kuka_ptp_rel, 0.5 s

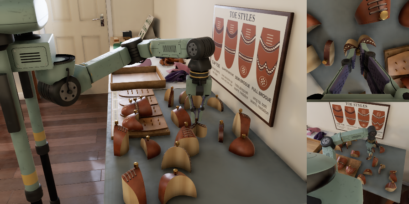R joints -35 101 79 104 76 98 42, 684 -147 902, 0 1 -100, -92 38 0, 9. Torso joints 593. Base. Camera 309 -907 1312, 25 89 -39, 96 -28 -1

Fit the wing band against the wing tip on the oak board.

PTP_REL {A1 -0.75, A2 6.70, A3 -9.85, A4 -5.16, A5 -8.00, A6 8.86, A7 9.16}
GRIP(0.1)
